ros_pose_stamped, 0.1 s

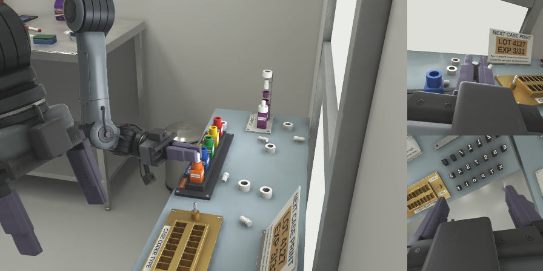R 380 -274 271, 34 0 -94, 0 -100 0, 94. L 277 200 91, 99 1 11, 1 -100 0, 11. Base. Camera 713 -544 586, -43 78 -46, 87 49 1
right_pose: {position: {x: 0.3796, y: -0.2737, z: 0.2714}, orientation: {x: 0.985, y: -0.001, z: 0.174, w: 0.002}}
right_gripper: {position: 0.0940}
left_pose: {position: {x: 0.2769, y: 0.1997, z: 0.0907}, orientation: {x: -0.668, y: -0.005, z: -0.744, w: 0.003}}
left_gripper: {position: 0.0108}
base: {forward: 0.0000, left: 0.0000, turn_left: 0.000}

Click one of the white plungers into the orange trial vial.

right_pose: {position: {x: 0.3795, y: -0.2743, z: 0.2714}, orientation: {x: 0.985, y: -0.001, z: 0.174, w: 0.002}}
left_pose: {position: {x: 0.2752, y: 0.2007, z: 0.0791}, orientation: {x: -0.681, y: -0.006, z: -0.733, w: 0.003}}
left_gripper: {position: 0.0000}
base: {forward: 0.0001, left: 0.0000, turn_left: 0.000}
